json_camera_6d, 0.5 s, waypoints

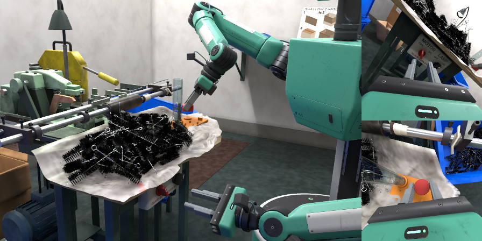R 23 -54 1284, -58 77 27, 8 -28 96, 40. L 30 195 900, -87 -15 47, 43 -69 58, 30. Base. Camera 1030, 2 -96 -27
{"right": {"position": [0.023, -0.054, 1.284], "rotation": [-0.812, -0.575, -0.098, 0.079, -0.276, 0.958], "gripper": 0.040}, "left": {"position": [0.030, 0.195, 0.900], "rotation": [-0.235, -0.707, -0.667, 0.435, -0.690, 0.578], "gripper": 0.030}, "base": [0.000, 0.000, 0.000]}

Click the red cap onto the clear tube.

{"right": {"position": [0.022, -0.166, 1.250], "rotation": [-0.809, -0.581, -0.095, 0.080, -0.269, 0.960], "gripper": 0.026}, "left": {"position": [0.031, 0.195, 0.900], "rotation": [-0.234, -0.709, -0.665, 0.439, -0.688, 0.578], "gripper": 0.030}, "base": [0.000, 0.000, 0.000]}
